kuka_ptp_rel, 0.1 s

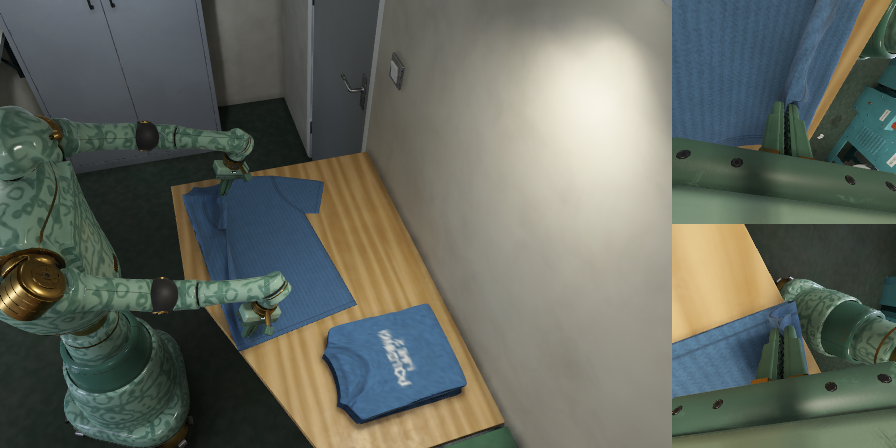R joints 44 -13 24 58 35 -158 137, 456 -246 48, -44 -5 -90, -89 -11 44, 3. L joints 60 27 -54 57 118 -137 -8, 495 271 107, -37 -5 -93, -92 -12 37, 3. Torso joints 411. Base. Camera 410 -952 1381, 25 59 -77, 94 -33 5

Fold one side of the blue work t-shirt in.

R: PTP_REL {A1 0.42, A2 0.59, A3 -0.68, A4 -1.64, A5 -0.01, A6 1.24, A7 -0.12}
R: GRIP(0.4)
L: PTP_REL {A1 -0.33, A2 -1.14, A3 0.49, A4 -1.93, A5 -3.62, A6 2.42, A7 -2.61}
L: GRIP(0.0)
